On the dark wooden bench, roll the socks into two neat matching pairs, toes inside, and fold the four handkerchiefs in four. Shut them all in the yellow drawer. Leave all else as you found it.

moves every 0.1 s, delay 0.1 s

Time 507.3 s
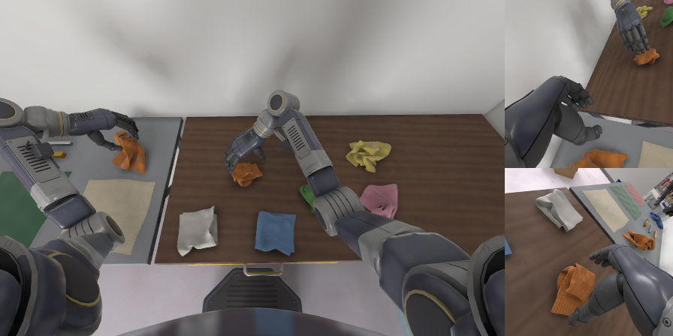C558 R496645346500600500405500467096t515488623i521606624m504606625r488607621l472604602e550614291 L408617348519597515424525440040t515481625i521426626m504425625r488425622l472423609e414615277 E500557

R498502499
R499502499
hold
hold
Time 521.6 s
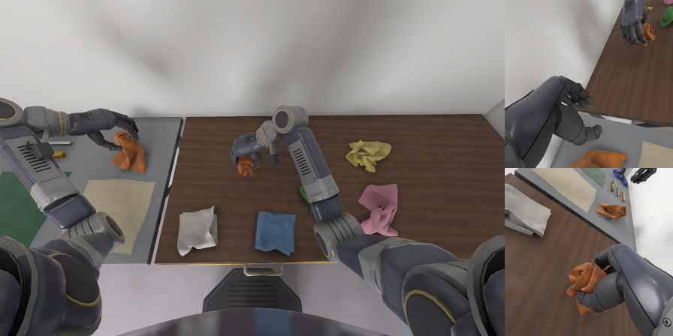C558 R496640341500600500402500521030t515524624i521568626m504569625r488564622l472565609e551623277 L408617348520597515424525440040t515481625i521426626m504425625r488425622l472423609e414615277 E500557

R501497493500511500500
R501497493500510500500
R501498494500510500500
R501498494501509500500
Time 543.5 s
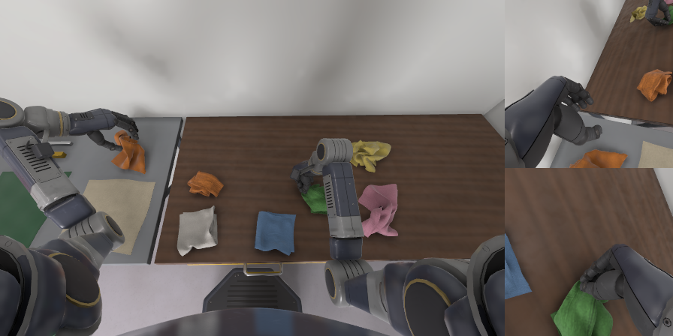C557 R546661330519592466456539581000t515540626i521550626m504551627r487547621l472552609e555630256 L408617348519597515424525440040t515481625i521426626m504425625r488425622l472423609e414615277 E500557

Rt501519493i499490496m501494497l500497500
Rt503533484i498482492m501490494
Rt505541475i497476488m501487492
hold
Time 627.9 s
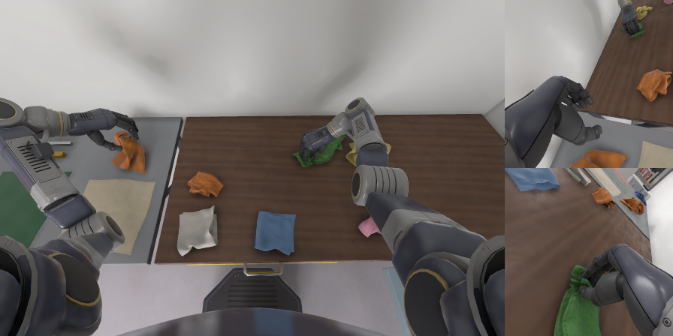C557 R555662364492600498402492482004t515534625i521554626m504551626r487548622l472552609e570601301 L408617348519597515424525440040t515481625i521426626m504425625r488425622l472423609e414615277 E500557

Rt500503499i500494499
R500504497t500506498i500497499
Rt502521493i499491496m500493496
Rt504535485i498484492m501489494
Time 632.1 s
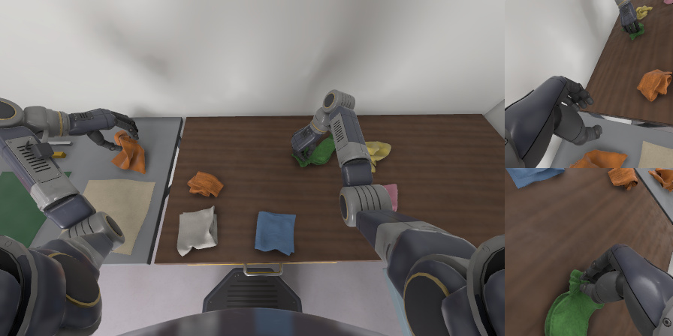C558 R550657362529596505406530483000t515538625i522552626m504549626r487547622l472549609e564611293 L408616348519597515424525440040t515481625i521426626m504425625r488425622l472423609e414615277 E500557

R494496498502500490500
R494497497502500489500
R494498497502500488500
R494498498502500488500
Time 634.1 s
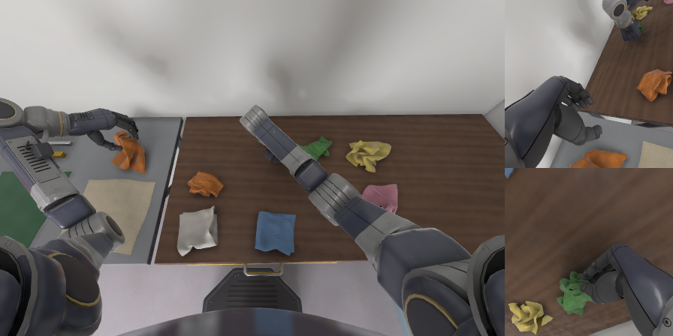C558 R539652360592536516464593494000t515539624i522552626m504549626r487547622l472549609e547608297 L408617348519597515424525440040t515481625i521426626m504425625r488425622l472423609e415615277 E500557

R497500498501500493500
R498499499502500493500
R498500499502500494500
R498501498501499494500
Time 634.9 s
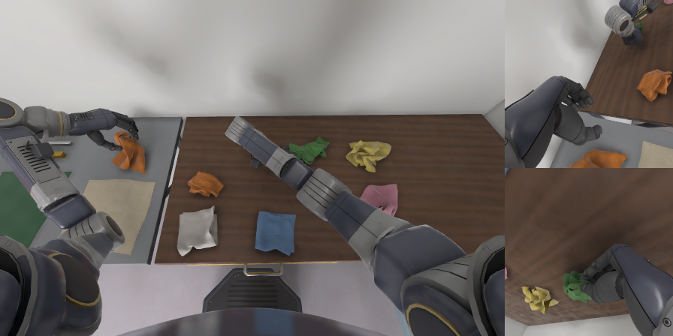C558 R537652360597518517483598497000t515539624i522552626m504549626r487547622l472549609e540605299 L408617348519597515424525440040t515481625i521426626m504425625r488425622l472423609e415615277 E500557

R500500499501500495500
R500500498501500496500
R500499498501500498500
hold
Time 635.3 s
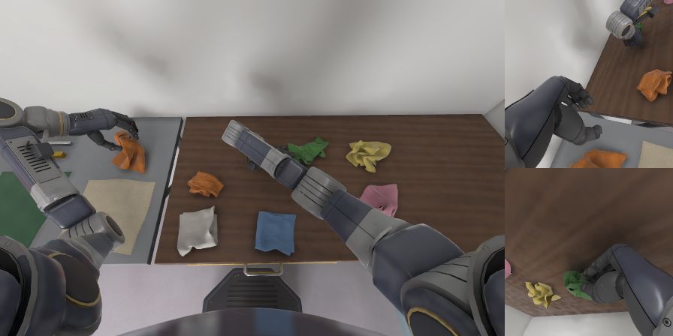C558 R536652360598512518488599498000t515539624i522552626m504549626r487547622l472549609e538604299 L408617348520597515424525440040t515481625i521426626m504425625r488425622l472423609e415615277 E500557

hold
R501500499
hold
hold
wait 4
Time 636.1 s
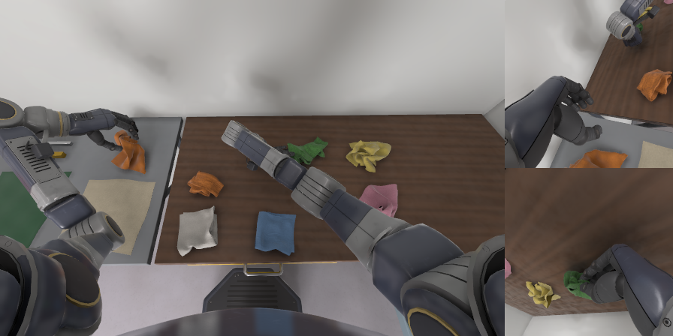C558 R536652360598512518488599498000t515539624i522552626m504549626r487547622l472549609e538604299 L408617348519597515424525440040t515481625i521426626m504425625r488425622l472423609e415615277 E500557

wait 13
R500500498
R499501498
R498502498
R498502499
R498502498
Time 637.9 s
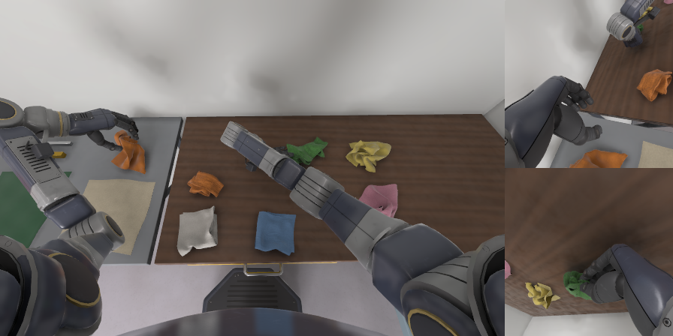C558 R535653360598512518488599498000t515539624i522552626m504549626r487547622l472549609e536604299 L408617348519597515424525440040t515481625i521426626m504425625r488425622l472423609e415615277 E500557

R497503498
R496503498
R496502498499499501500
R497502498499499502500
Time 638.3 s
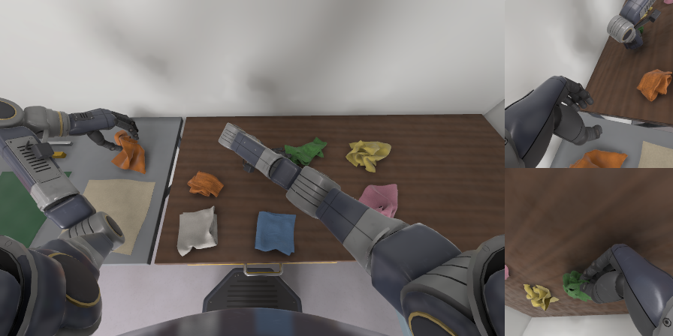C558 R533655359598513518488599497000t515539624i522552626m504549626r487547622l472549609e534603299 L408617348519597515424525440040t515481625i521426626m504425625r488425622l472423609e415615277 E500557

R497501498500500503500
R496500497500500504500
R496500498499500504500
R496500498499500504500
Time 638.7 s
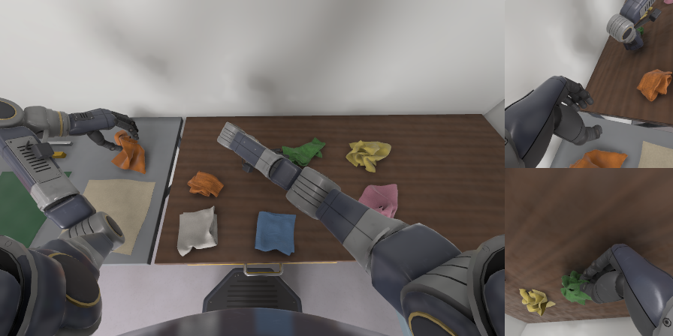C558 R531656359597518518483598496000t515539624i522552626m504549626r487547622l472549609e535603299 L408617348519597515424525440040t515481625i521426626m504425625r488425622l472423609e415615277 E500557

R496500498499500504500
R496500497499500504500
R496500498500500504500
R496500498500500504500
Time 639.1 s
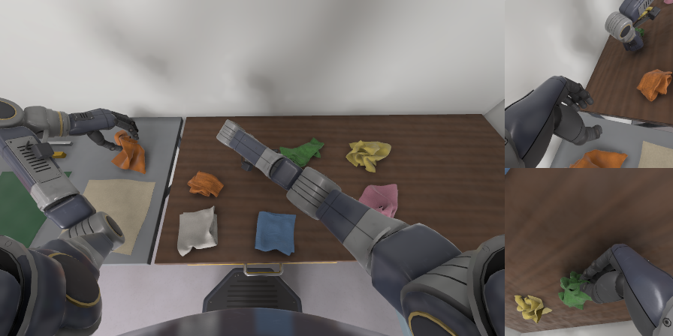C558 R528656358595524518477597495000t515539624i522552626m504549626r487547622l472549609e535604298 L408617348520597515424525440040t515481625i521426626m504425625r488425622l472423609e415615277 E500557

R496500498499500504500
R496500498499500504500
R496500498500500504500
R496501497500500504500
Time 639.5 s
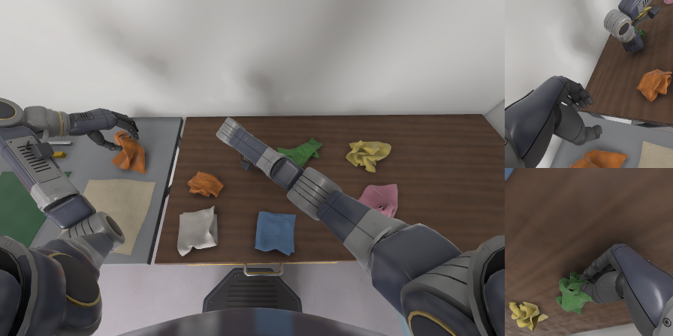C558 R526657358594530518471596494000t515539624i522552626m504549626r487547622l472549609e536604298 L408617348520597515424525440040t515481625i521426626m504425625r488425622l472423609e415615277 E500557

R496500498499500504500
R496500498499500504500
R496500498499500503500
R496501498500501503500
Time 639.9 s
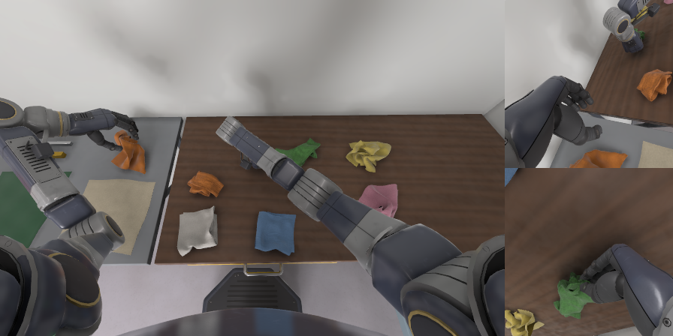C558 R524657357592535517466594493000t515539624i522552626m504549626r487547622l472549609e536605298 L408617348519597515424525440040t515481625i521426626m504425625r488425622l472423609e415615277 E500557

R495500498500500504500
R496500498499500504500
R497501497499500503500
R496501498500500503500
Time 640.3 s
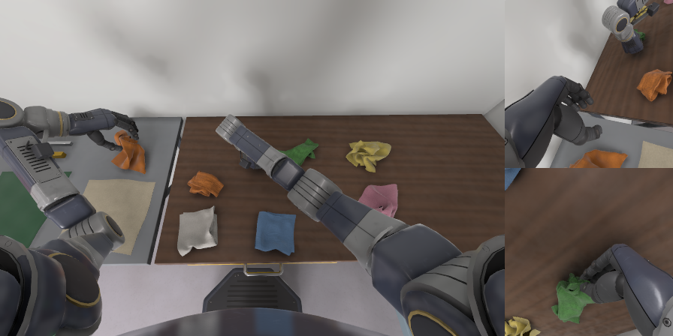C558 R522658357590540517461592492000t515539624i522552626m504549626r487547622l472549609e536605298 L408617348520597515424525440040t515481625i521426626m504425625r488425622l472423609e415615277 E500557

R496500498500500503500
R497500498499500503500
R498500498499500503500
R498500498500500503500
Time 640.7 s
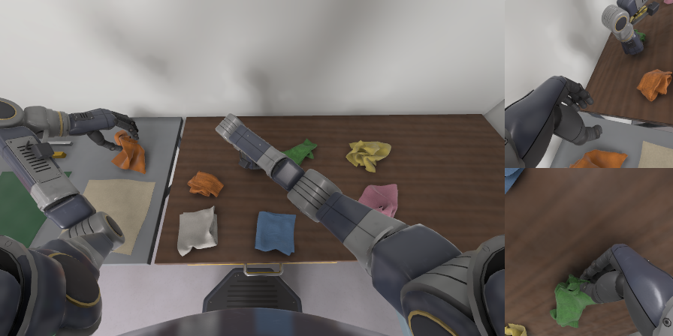C558 R520659357588544516457590491000t515539624i522552626m504549626r487547622l472549609e536605298 L408617348520597515424525440040t515481625i521426626m504425625r488425622l472423609e415615277 E500557

R499500498
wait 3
R501499499t505539479i497478489m501487493
R500498499500500501500t503526488i498488494m501496496r500506501l499506501
Rt500503497i499504498m500509498r500510500l499514501
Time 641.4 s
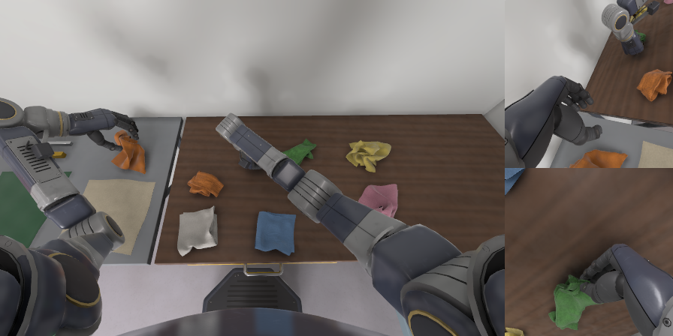C558 R519659357588545516455589492000t516539624i522553626m505550627r487548622l472549609e536605297 L408617348520597515424525440040t515481625i521426626m504425625r488425622l472423609e415615277 E500557

R501498499499500501500t499490500i499513500m499514499r500514500l500517500
R501497499499500502500t499486501i499512499m499514499r500509499l501512499
R500497499500500502500t500487501r500509500
R500497498500500502500t500495500i500502499m500503500
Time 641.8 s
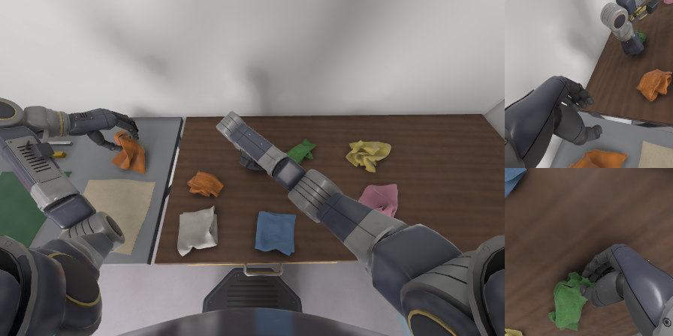C558 R519658357586548516453588491020t515530624i521565625m504565625r487561621l472566609e536605297 L408617348520597515424525440040t515481625i521426626m504425625r488425622l472423609e415615277 E500557

Ri500499500
R501498499500500501500t500501500
R501498499500500501500m500499500
hold
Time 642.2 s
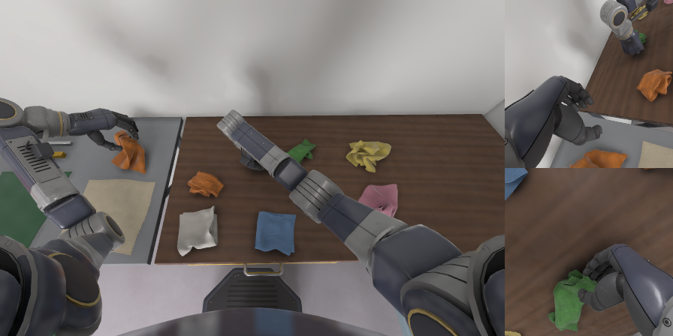C558 R518657357586549516452587491023t515528624i521565625m504566625r487566622l472567609e537606297 L408617348520597515424525440040t515481625i521426626m504425625r488425622l472423609e415615277 E500557

hold
hold
R498499498500500501500
R496499498500500502500
R495499498500500502500
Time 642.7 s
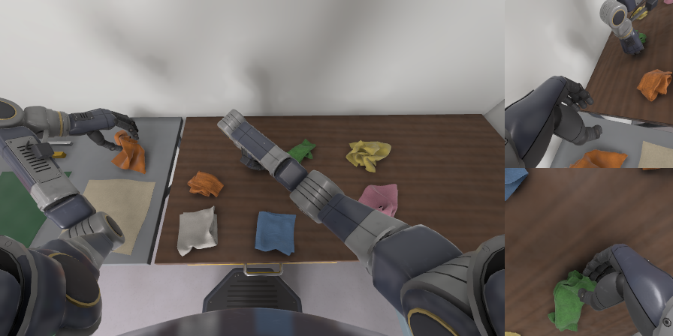C558 R518657356585550516451586490022t515528624i521565625m504565625r487566622l472567609e537606297 L408617348519597515424525440040t515481625i521426626m504425625r488425622l472423609e415615277 E500557

R496499498500500502500
R496499498500501502500
R496498498500501502500
R495498498499500502500
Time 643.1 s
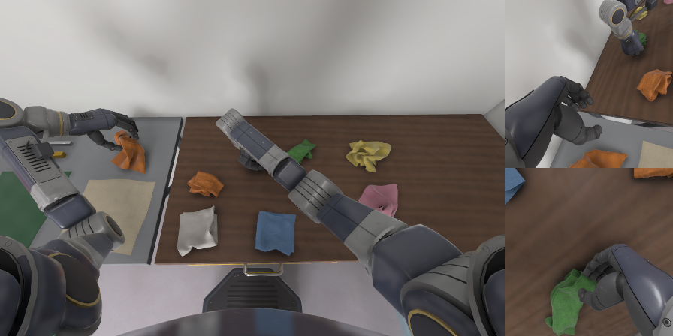C558 R515657356584553515448585491022t515528624i521565625m504565625r487566622l472567609e536605297 L408617348519597515424525440040t515481625i521426626m504425625r488425622l472423609e415615277 E500557

R495497497499500503500
R495497497500500503500
R496497498500500504500
R497495498499500506500
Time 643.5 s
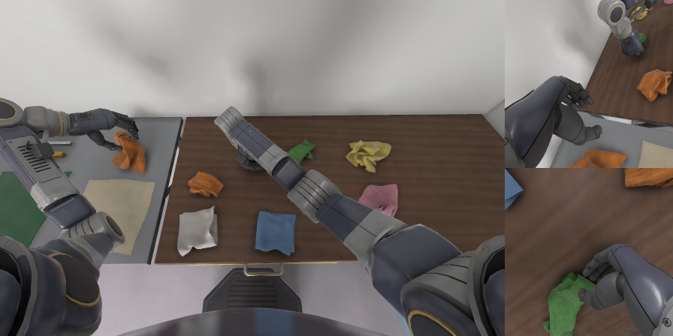C558 R512656355581556515445583490022t515528624i521565625m504565625r487566622l472567609e536605297 L408617348520597515424525440040t515481625i521426626m504425625r488425622l472423609e415615277 E500557

R498492499498500508500
R499488499498500511500
R500484498498500513500
R501483498497500514500
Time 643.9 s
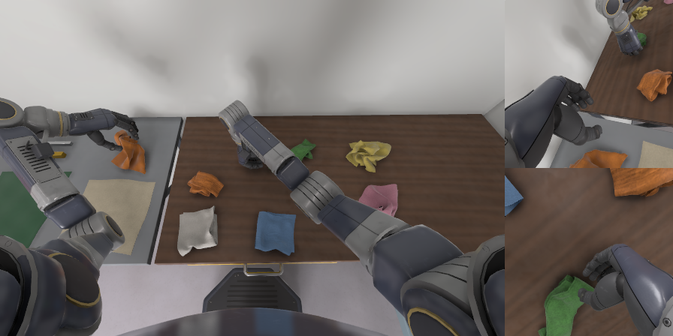C558 R511653355572568513433574488022t515528624i521565625m504565625r487566622l472567609e539607297 L408617348520597515424525440040t515481625i521426626m504425625r488425622l472423609e415615277 E500557

R502484499497499515500
R504486500496498515500
R506487501496497514500
R509488502496496514500
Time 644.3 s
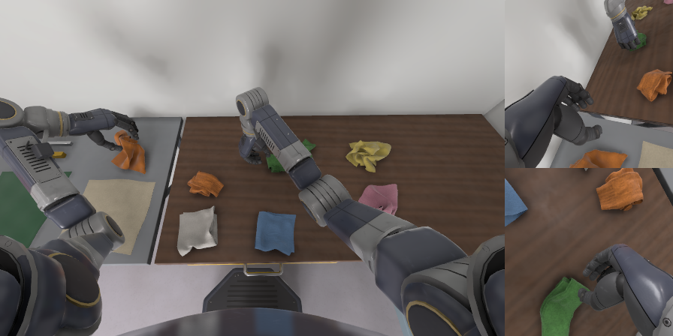C558 R511647355555583511419556483022t515528624i521565625m504565625r487566622l472567609e544609296 L408617348520597515424525440040t515481625i521426626m504425625r488425622l472423609e415615277 E500557

R511489502496496514500
R512491503496497514500
R513491503496497513500
R515492503496496513500
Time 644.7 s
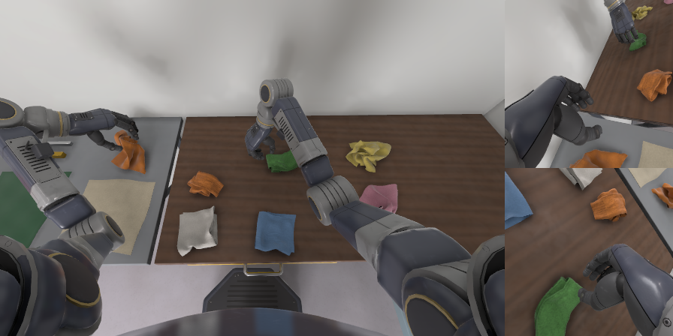C558 R514643356536593508410536475022t515528624i521565625m504565625r487566622l472567609e548609297 L408617348520597515424525440040t515481625i521426626m504425625r488425622l472423609e415615277 E500557

R516493504496497512500
R516494505496497511500
R516495504497497510500
R515497504497498509500
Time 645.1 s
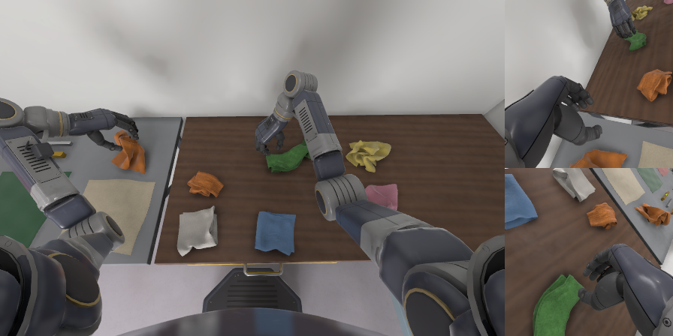C558 R520640358518598504407518469022t515528624i521565625m504565625r487566622l472567609e552607298 L408617348519597515424525440040t515481625i521426626m504425625r488425622l472423609e414615277 E500557

R515497504497498508500
R514497503498498508500
R513498502498498507500
R512498502498498506500
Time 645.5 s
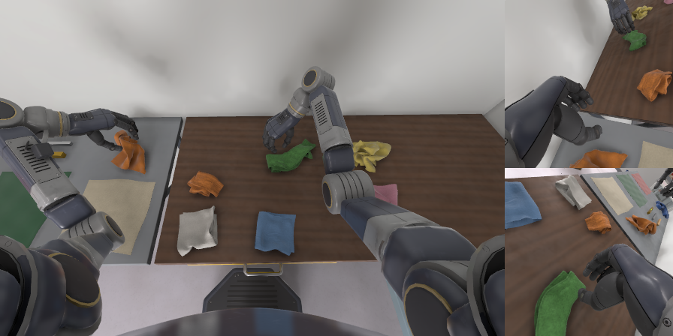C558 R526639360505600501406505466022t515528624i521565625m504565625r487566622l472567609e556605300 L408617348519597515424525440040t515481625i521426626m504425625r488425622l472423609e414615277 E500557

R511498503499499506500
R510499503499499505500
R510499502499499505500
R507499500499499503500
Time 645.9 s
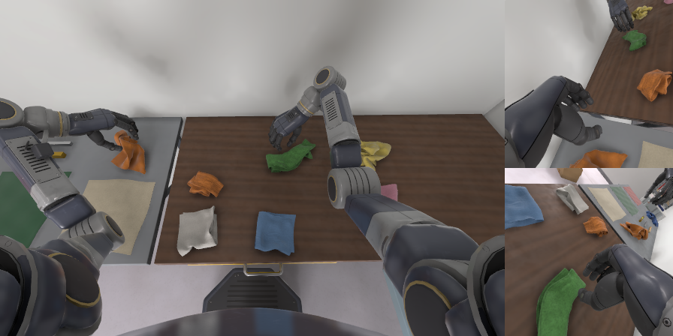C558 R530639362497600498407496463022t515528624i521565625m504565625r487566622l472567609e558602302 L408617348519597515424525440040t515481625i521426626m504425625r488425622l472423609e414615277 E500557

hold
hold
hold
R501503498t500491500i500509500m500509500r500509500l500509500
R501507498
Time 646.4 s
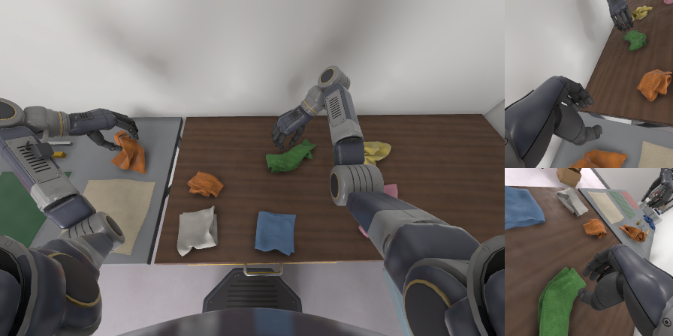C558 R531639362495600498407494463023t515528624i521566625m504566625r487566622l472568609e558602302 L408617348519597515424525440040t515481625i521426626m504425625r488425622l472423609e414615277 E500557

R502509497500499501500
R502510496
R502511496500499501500l500501500
R502512496499499501500
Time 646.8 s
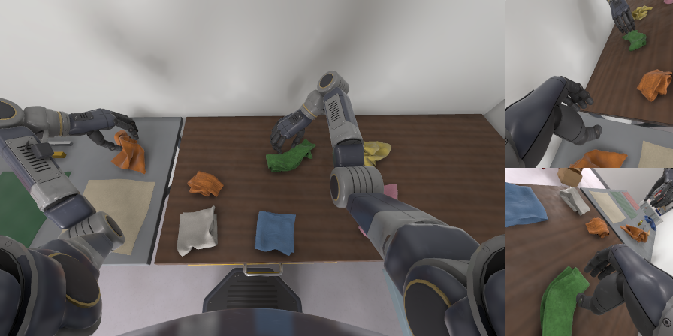C558 R531643361494600497408493462040t515519624i521574625m504574625r487575622l472576609e559604301 L408617348519597515424525440040t515481625i521426626m504425625r488425622l472423609e414615277 E500557

R503514496499498502500
R503515496
R502515496500498502500
R501514496
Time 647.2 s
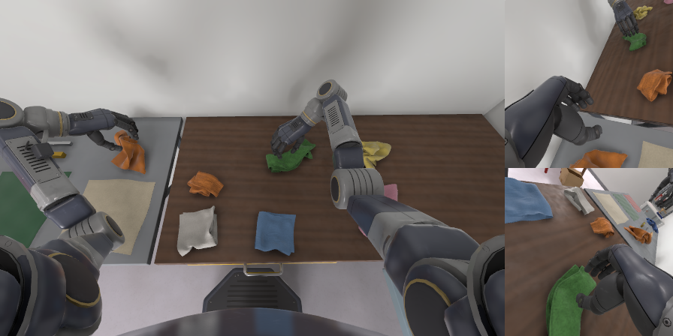C558 R532650360492600496409491460040t515519624i521574625m504574625r487575622l472577609e559604301 L408617348519597515424525440040t515481625i521426626m504425625r488425622l472423609e414615277 E500557

R501513497500499501500
R501513498
R501511499
R501509499
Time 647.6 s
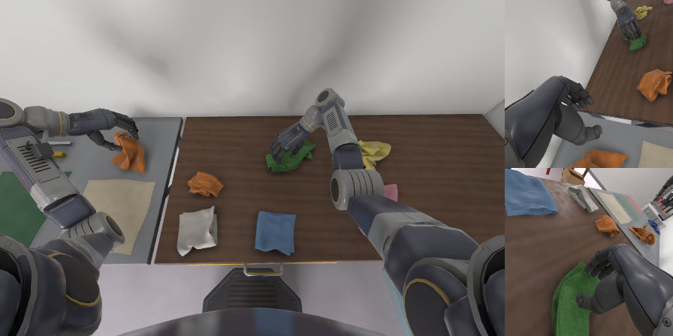C558 R532656359490599496410489458040t515519624i521574625m504574625r487575622l472577609e559604301 L408617348519597515424525440040t515481625i521426626m504425625r488425622l472423609e414615277 E500557

R500507499
R500506499
R501505499
R501504499
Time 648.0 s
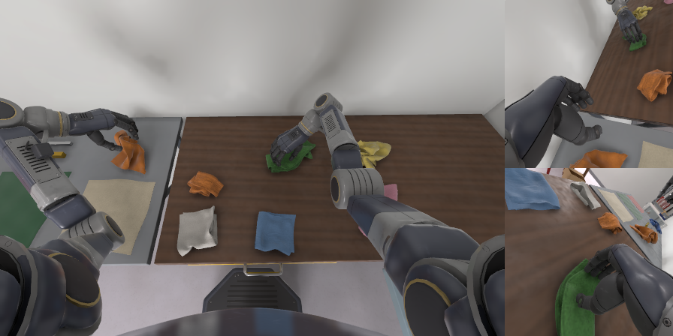C558 R532660359490599496410490458040t515519624i521574625m504574625r487575622l472577609e559604301 L408617348519597515424525440040t515481625i521426626m504425625r488425622l472423609e414615277 E500557

R501502499
R500501499
R500501498
R501500498
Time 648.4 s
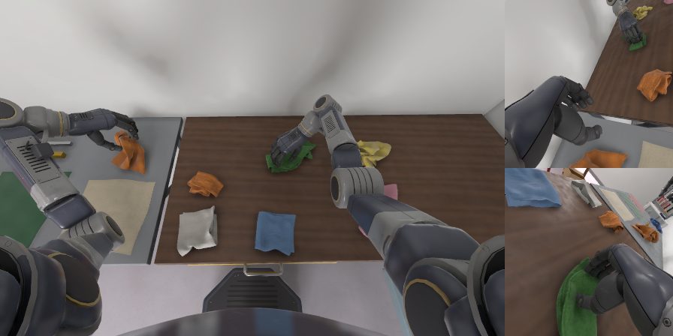C558 R532661359491599496410490458040t515519624i521574625m504574625r487575622l472577609e559603301 L408617348519597515424525440040t515481625i521426626m504425625r488425622l472423609e414615277 E500557

hold
hold
hold
R500501499
R500502499
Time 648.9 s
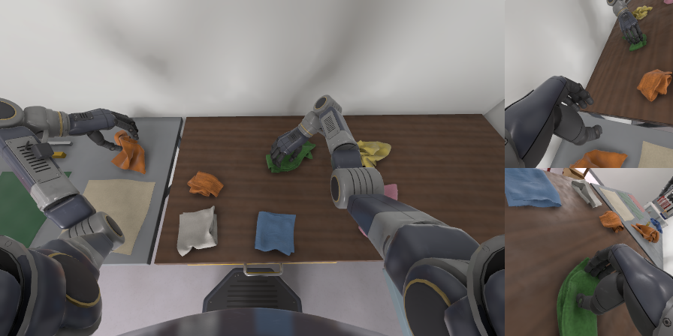C558 R532661359491599496410490458040t515519624i521574625m504574625r487575622l472577609e559603301 L408617348519597515424525440040t515481625i521426626m504425625r488425622l472423609e414615277 E500557

R500502498
R500502498
R500502498
R501502498
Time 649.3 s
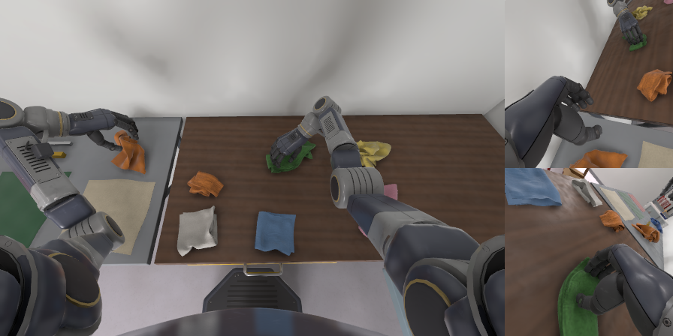C558 R532662359491599496410490459040t515519624i521574625m504574625r487575622l472577609e559603301 L408616348519597515424525440040t515481625i521426626m504425625r488425622l472423609e414615277 E500557

Rt500500501m500500501
R500503498
Rt500500501
R501503498m500501500
Rm500501500
hold
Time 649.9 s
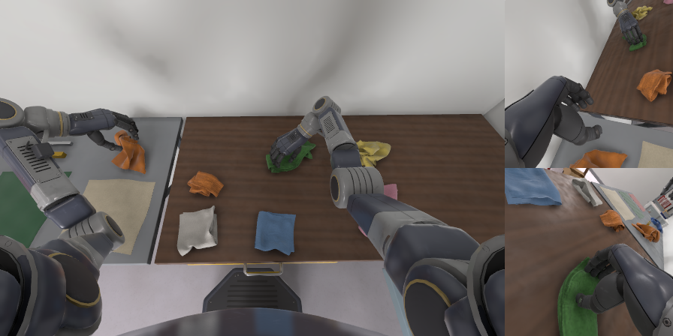C557 R532662360491600496410490458040t515520625i521574625m504575625r487575622l472577609e559603302 L408617348519597515424525440040t515481625i521426626m504425625r488425622l472423609e414615277 E500557

hold
hold
hold
Rt499499499
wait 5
Rt500500501i500499500m500498500r500498500l500498500
Rt500504501i500495500m500495500r500495500l500495500
R500503498r500495500
Rt500505500i500495500m500495500r500495500l500495500
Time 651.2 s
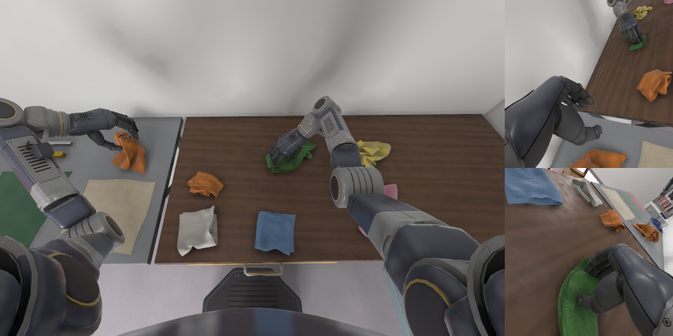C557 R532662360491599496410490459036t515520625i521572625m504572625r487572622l472573609e559603302 L408616348519597515424525440040t515481625i521426626m504425625r488425622l472423609e414615277 E500557

Rt500505500i500495500m500495500r500495500l500495500
Rt500505500i500495500m500495500r500495500l500495500
Rt500505500i500495500m500495500r500494500l501495500
Rt500506500i500495500m500495500r500494500l501494500
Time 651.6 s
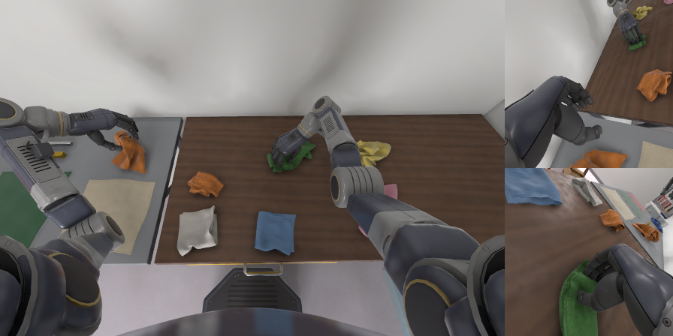C557 R532662360491600496410490458026t515525625i521566625m504566625r487565622l472567609e559603302 L408617348519597515424525440040t515481625i521426626m504425625r488425622l472423609e414615277 E500557

Rt500506500i500495500m500495500r500494500l500494500
Rt500506500i500494500m500495500r500494500l500495500
Rt500506500i500494500m500495500r500494500l500495500
Rt500507499i500494499m500495500r500494500l500494500
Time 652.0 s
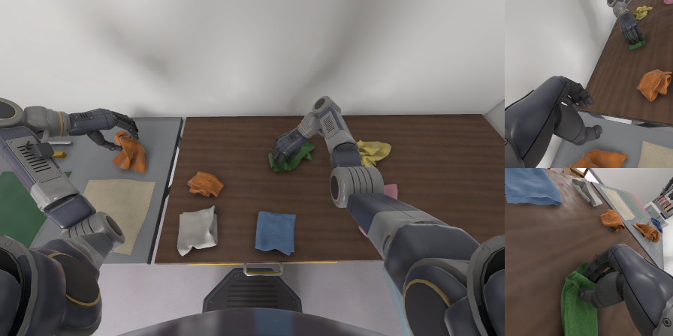C557 R532662360490599496410490458015t515530625i521561626m504561625r487558622l472560609e559603302 L408617348520597515424525440040t515481625i521426626m504425625r488425622l472423609e414615277 E500557

Rt500507499i500493499m500495500r500494500l500494500
Rt500507499i500494499m500495500r500494499l500494500
Rt500506500i500494500m500495500r500494499l500494500
Rt500505500i500494500m500495500
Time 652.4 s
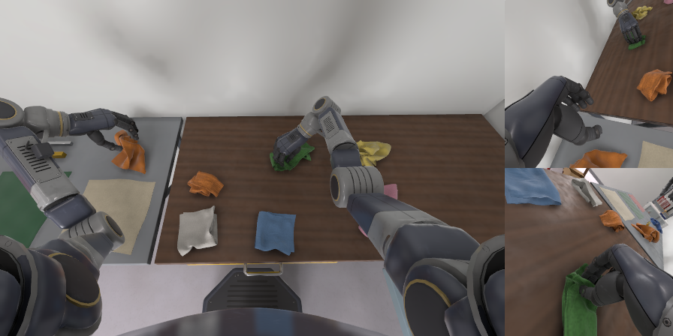C557 R532662360490599496410489458006t515534625i521556626m504556625r487550622l472553610e559603302 L408617348520597515424525440040t515481625i521426626m504425625r488425622l472423609e414615277 E500557

R502504498t500502499i500492499m500500499
Rt501508498i500494498m500498499
Rt502524492i499487495m500493498
Rt505538483i498481491m501489496
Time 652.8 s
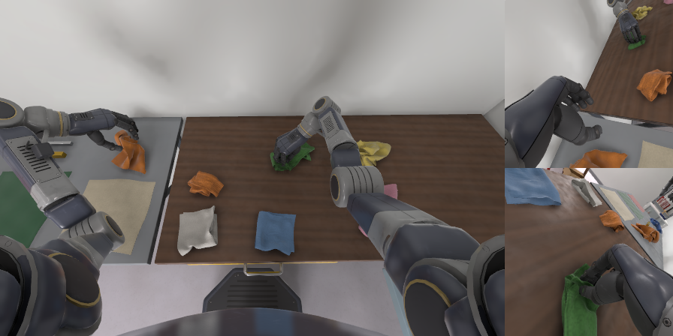C557 R532662360490599496410489458004t515534625i522551626m504555625r487548621l472549609e559603302 L408617348520597515424525440040t515481625i521426626m504425625r488425622l472423609e415615277 E500557

Rt506545476i497478488m501488494
Rt506545476i497477488m501488494
Rt506543476
R501503497
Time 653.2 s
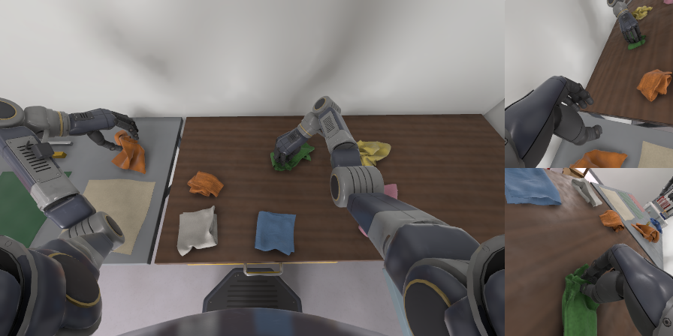C557 R532662360490599496410489458001t515538625i522553626m504554626r487548621l472549609e559603302 L408617348519597515424525440040t515481625i521426626m504425625r488425622l472423609e414615277 E500557

Ri497474487
hold
R501504497
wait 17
R501502497500500498500
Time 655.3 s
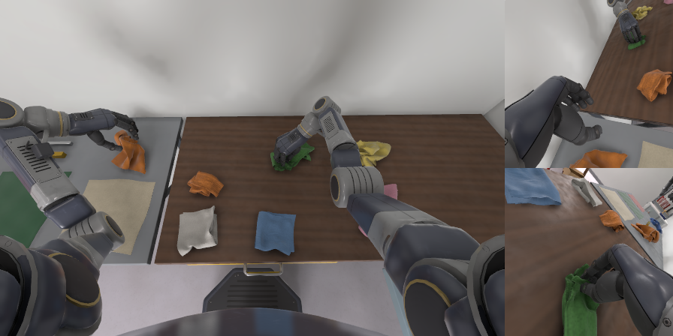C557 R532662360490599496410489458001t515538625i521554626m504554626r487548621l472549609e559603302 L408617348519597515424525440040t515481625i521426626m504425625r488425622l472423609e414615277 E500557

R500501497501500496500
R500500497501500495500
R500498496501500496500
R499498496502500496500m501487493
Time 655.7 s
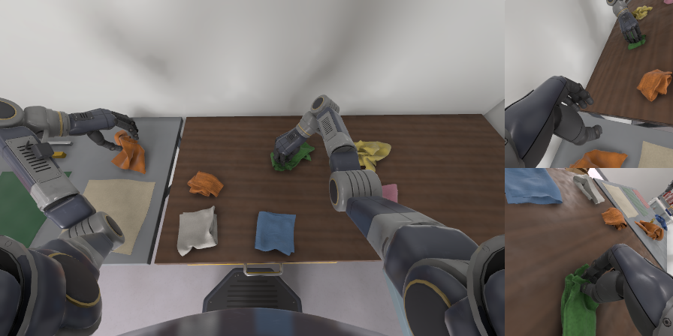C558 R532661359496600498409495458001t515538625i521554626m504554626r487548621l472549609e558605300 L408617348520597515424525440040t515481625i521426626m504425625r488425622l472423609e414615277 E500557

R499497497503500495500
R499496497502500494500
R499495498502500494500
R499496498503499494500
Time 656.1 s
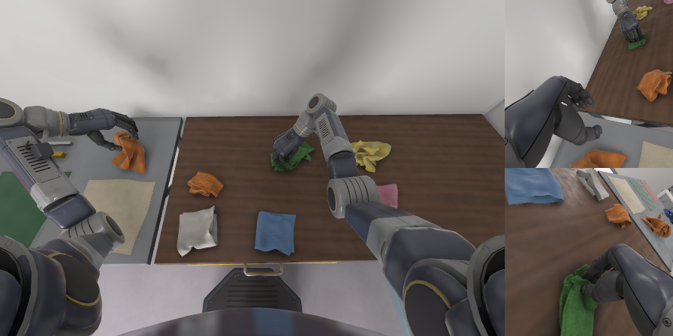C558 R531660359505600502409505458001t515538625i521554626m504554626r487548621l472549609e557608297 L408616348519597515424525440040t515481625i521426626m504425625r488425622l472423609e414615277 E500557

R499495498503500494500
R499494498503500493500
R499495497503500492500t506542476
R498495497504500492500
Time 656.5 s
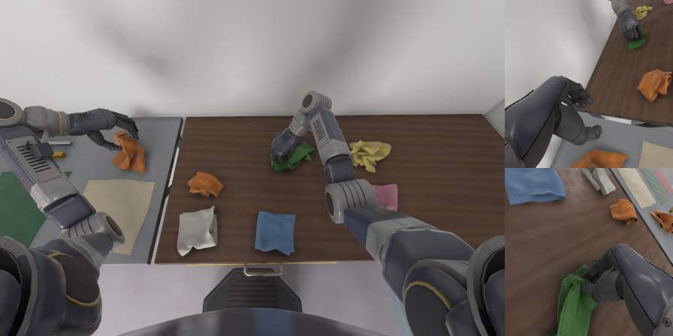C558 R531658358515599506410516459001t515538625i521554626m504554625r487547621l472549609e556610295 L408616348519597515424525440040t515481625i521426626m504425625r488425622l472423609e414615277 E500557

R498494497504500492500
R498495498504500491500
R498496498505500490500
R498495498505500490500
